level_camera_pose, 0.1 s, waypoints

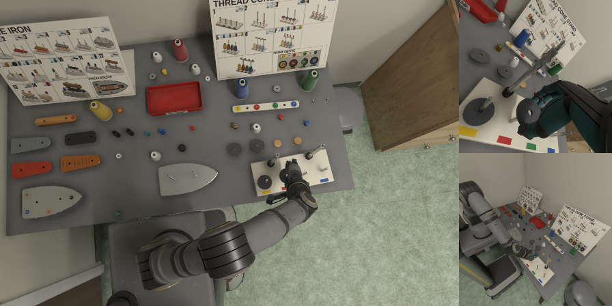R 194 994 125, -1 100 0, 16 0 99, 45, tips 13 9 105, 18 67 105, 3 66 105. Base. Camera 1095, 0 98 20, 100 0 0
R549749281499600500516500599045t500500500i500500500m500500500 B500500500

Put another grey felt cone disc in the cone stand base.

R549750281499600500516500599030t501518498i499489499m500495499 B499500500
